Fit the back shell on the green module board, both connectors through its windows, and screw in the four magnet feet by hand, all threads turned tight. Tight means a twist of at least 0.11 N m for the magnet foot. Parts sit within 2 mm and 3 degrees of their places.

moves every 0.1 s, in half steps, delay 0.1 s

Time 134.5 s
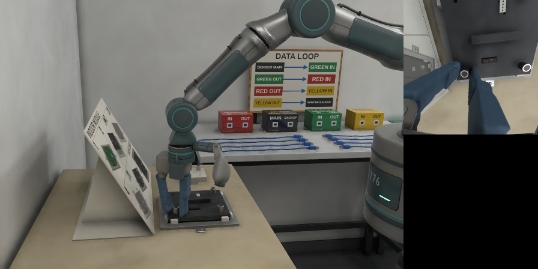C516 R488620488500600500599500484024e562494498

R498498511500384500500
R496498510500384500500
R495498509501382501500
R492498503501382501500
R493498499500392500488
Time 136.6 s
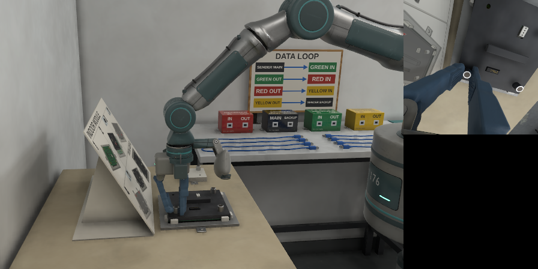C516 R487620488500600501600500503015e561495499

R500498494499616501500
R498498496499616501500
R498498496499616501500
R499498499499616501500
R497498500500618500500
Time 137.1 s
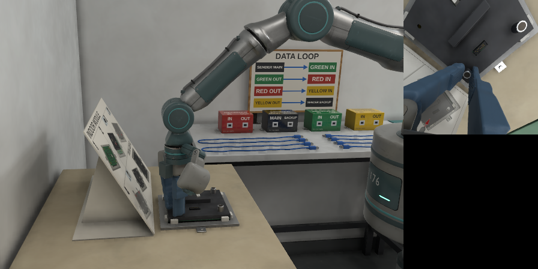C516 R486620487500600500551500414015e561496498

R497498500500618500500
R499498501500610500510
R500498503501568501509
R504498501501526501500
R504498501
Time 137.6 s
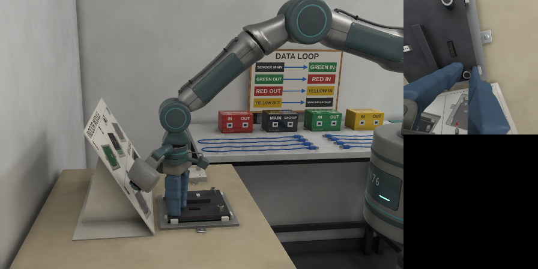C516 R484620486500600500461500408024e561498498

R504498501500490500500
R506498497500450500500
R510498495500408500500
R511498497500386500500
R511498500500382500500
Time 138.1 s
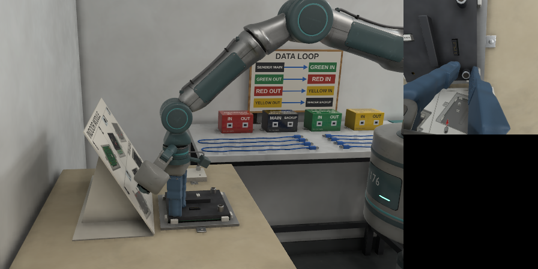C516 R485620486500600500481500402024e561497498

R512498505500382500500
R512498508500384500500
R510498510500384500500
R507498510500384500500
R505498513500384500500
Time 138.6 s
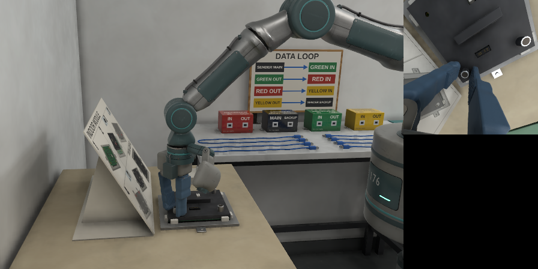C516 R487620487500600500583500445024e562495498

R502498513500384500500
R500498511500382500500
R499498510500382500500
R496498510500384500500
R492498509500384500500
